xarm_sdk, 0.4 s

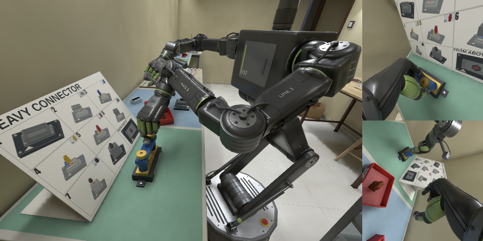R 471 -256 175, 58 -5 -81, 32 93 17, 33, tips 15 13 124, 15 80 126, 6 43 74, -10 40 66, -22 39 60. L 519 58 99, 1 0 -100, -79 -61 -1, 15, tips 15 -24 125, 15 -66 126, 6 -44 74, -10 -40 66, -21 -39 59. Base. Camera 552 530 427, -26 -82 -51, -96 28 2
right.set_servo_cartesian([471.4, -255.5, 174.7, 168.1, 34.1, 154.3])
right.set_gripper_position(293)
right.move_thumb(14.7, 13.5, 124.4)
right.move_index(14.9, 80.1, 125.6)
right.move_middle(6.5, 43.1, 74.0)
right.move_ring(-10.0, 40.4, 65.8)
right.move_little(-21.5, 39.4, 59.6)
left.set_servo_cartesian([519.2, 57.6, 99.0, -179.4, -0.1, -52.6])
left.set_gripper_position(135)
left.move_thumb(15.1, -24.5, 124.7)
left.move_index(15.1, -65.9, 126.0)
left.move_middle(6.3, -43.5, 74.1)
left.move_ring(-9.8, -39.8, 66.0)
left.move_little(-21.5, -39.1, 59.3)
base.move(0.0, 0.0, 0.0)

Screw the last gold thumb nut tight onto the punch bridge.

right.set_servo_cartesian([471.3, -255.9, 174.5, 168.1, 34.1, 154.2])
right.set_gripper_position(296)
right.move_thumb(14.8, 13.3, 124.4)
right.move_index(14.9, 80.3, 125.6)
right.move_middle(5.7, 43.1, 73.7)
right.move_little(-21.6, 39.5, 59.1)
left.set_servo_cartesian([519.4, 56.7, 98.6, -179.5, 0.0, -66.1])
left.set_gripper_position(2)
left.move_thumb(15.7, -41.9, 119.5)
left.move_index(17.4, -49.0, 120.5)
left.move_middle(6.3, -43.6, 68.8)
left.move_ring(-9.7, -39.7, 60.7)
left.move_little(-20.0, -39.2, 55.1)
base.move(0.2, 0.1, 0.0)
